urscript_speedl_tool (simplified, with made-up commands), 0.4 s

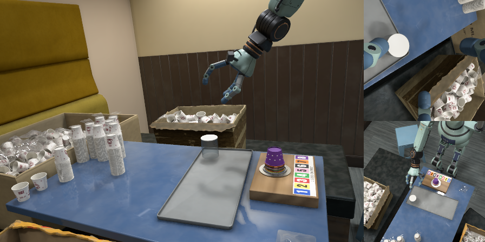R 104 182 886, -65 74 14, -19 -34 92, 90, tips 0 -53 146, 46 26 146, -46 27 146. Camera 419, -3 29 96, 99 10 0

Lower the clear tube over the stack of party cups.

speedl(in_tool([-0.103, -0.042, 0.187, 0.06, 0.05, -0.09]), a=5)
rq_move(93)
set_thumb([0.000, 0.000, 0.000])
set_index([0.000, 0.000, 0.000])
set_middle([0.000, 0.000, 0.000])
